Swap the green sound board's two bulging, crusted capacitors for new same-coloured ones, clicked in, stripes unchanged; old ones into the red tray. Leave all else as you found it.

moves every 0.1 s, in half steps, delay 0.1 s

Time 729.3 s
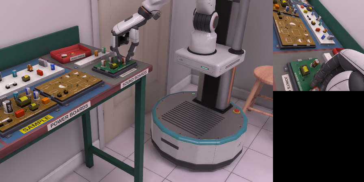C528 R488622561498600497400498497008t521553676i535586679m509579678r486559585l470557577e580530650

Rt500492500i499506500m500511500r500500503l500500502
Rt501492500i499504499m500512500r500498504l501498504
Ri499502499m500508500r500497505l501498504
Rm500502500r500498505l501499504
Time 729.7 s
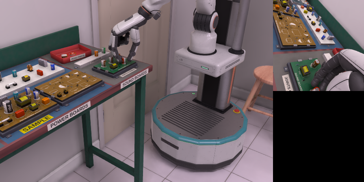C528 R488622561498600497400498497022t521546676i534591678m509589677r486559588l469556579e580530650

Ri500499500m500501501r500500503
Rr500500503l500500502
Rm501501501
R498498504r500500501l500500501
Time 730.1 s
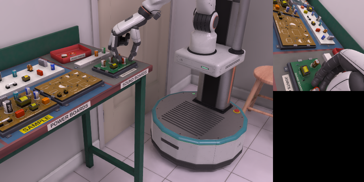C528 R488622561498600497400498497025t521544676i534590678m509590677r486557593l470555583e580530650

hold
R497498501m500502501
R499494502
R499488502
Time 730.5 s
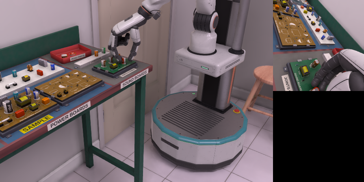C528 R488622561498600497400498497025t521544676i534590678m509589678r486557594l470555584e580530650

R499472502
R501456503m500499500
R505444503497504505500
R512444507493512514500
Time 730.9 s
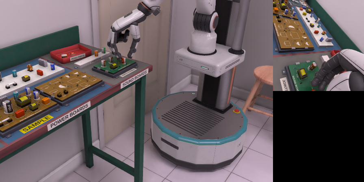C528 R488616561498600497400498497025t521544676i534590678m509591678r486557594l470555584e581529651

R519448510486518522500t500493500i500506500m500506499
R522452514484522526500t500490500i500510500m500510499
R523460512483524527500m500509500
R523462512482526529500
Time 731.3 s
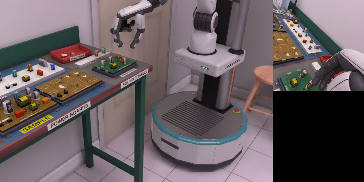C528 R490605563483598490402484510036t521538676i534595678m509595678r486557594l470555584e587526658

R523462512481526528500
R520462513478524525500
R519466512479522523500
R515470510481518519500
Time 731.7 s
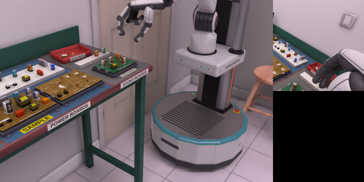C528 R494596564460590480411467532045t521534676i534600678m509600678r486557594l470555584e592525663

R512478507485514515500
R509488505491508509500
R504494505495504504500
R501498503499502502500
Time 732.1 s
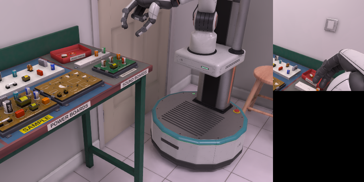C528 R496590565447581475420461545045t521534676i534600678m509600678r486557594l470555584e594525664

hold
hold
R501498503
hold
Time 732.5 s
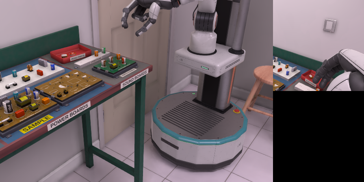C528 R496590565447581475420461546045t521534676i534600678m509600678r486557594l470555584e594525664

hold
hold
hold
hold
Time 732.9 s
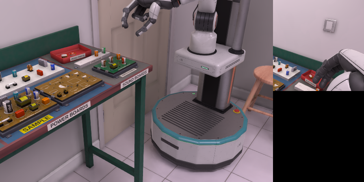C528 R496590565447581475420461545045t521534676i534600678m509600678r486557594l470555584e594525664

hold
hold
hold
hold
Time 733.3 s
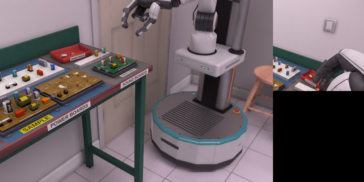C528 R496590565447581475420461545045t521534676i534600678m509600678r486557594l470555584e594525664

done
